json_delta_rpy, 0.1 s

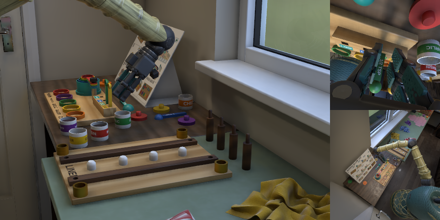R 704 -356 83, -67 8 -74, -12 -99 1, 21. Base. Camera 89 -1734 497, 47 83 -30, 87 -50 0

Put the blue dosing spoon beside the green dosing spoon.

{"arm": {"position": {"x": 8.9, "y": -4.7, "z": -0.8}, "rotation": {"roll": -1.8, "pitch": -5.7, "yaw": 4.3}, "grip": 0.26}}
